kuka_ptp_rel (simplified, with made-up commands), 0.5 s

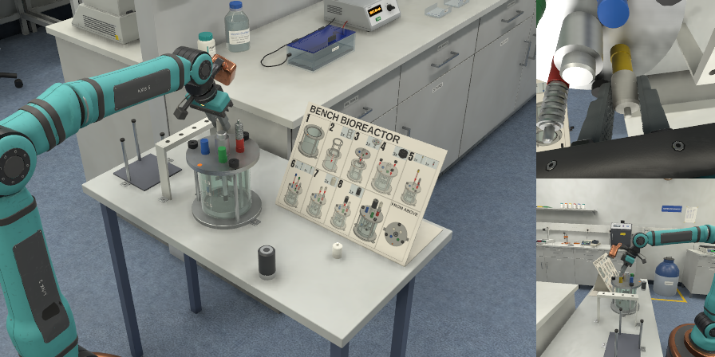R joints -25 -6 104 0 57 0, 632 268 243, 39 18 -90, -43 91 0, 24. Camera -20 -1125 1072, 41 73 -55, 86 -51 -3

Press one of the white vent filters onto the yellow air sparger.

PTP_REL {A1 0.11, A2 0.36, A3 0.82, A4 0.09, A5 -1.10, A6 -0.13}
GRIP(0.4)
